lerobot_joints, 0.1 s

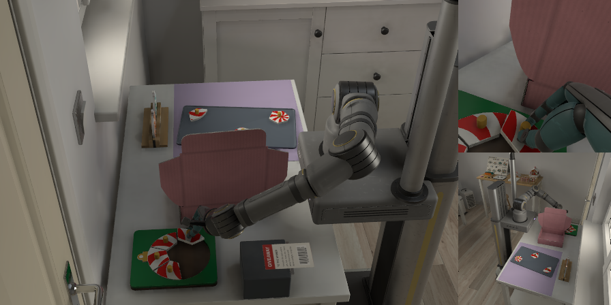R joints -83 76 -57 93 17 49 143, 478 156 47, 50 -8 -86, -13 -99 1, 3, tips 13 28 105, 13 48 106, 6 38 53. Torso joints 576. Base. Camera 439 1242 1200, -4 -77 -64, -100 6 -1
{"j1.pos": -82.7, "j2.pos": 75.8, "j3.pos": -57.2, "j4.pos": 93.0, "j5.pos": 16.5, "j6.pos": 49.3, "j7.pos": 142.9, "grip.pos": 3, "thumb_x.pos": 13.4, "thumb_y.pos": 27.8, "thumb_z.pos": 104.7, "index_x.pos": 13.2, "index_y.pos": 48.1, "index_z.pos": 106.1, "middle_x.pos": 5.7, "middle_y.pos": 38.2, "middle_z.pos": 52.6, "t1.pos": 576.1, "forward.pos": 0.0, "left.pos": 0.0, "turn_left.pos": 0.0}

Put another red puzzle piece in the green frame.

{"j1.pos": -82.3, "j2.pos": 76.9, "j3.pos": -56.6, "j4.pos": 92.4, "j5.pos": 16.9, "j6.pos": 49.0, "j7.pos": 143.5, "grip.pos": 0, "thumb_x.pos": 13.4, "thumb_y.pos": 37.8, "thumb_z.pos": 101.7, "index_x.pos": 14.6, "index_y.pos": 36.9, "index_z.pos": 102.1, "middle_x.pos": 5.7, "middle_y.pos": 38.2, "middle_z.pos": 52.5, "t1.pos": 576.1, "forward.pos": -0.1, "left.pos": -0.1, "turn_left.pos": 0.0}
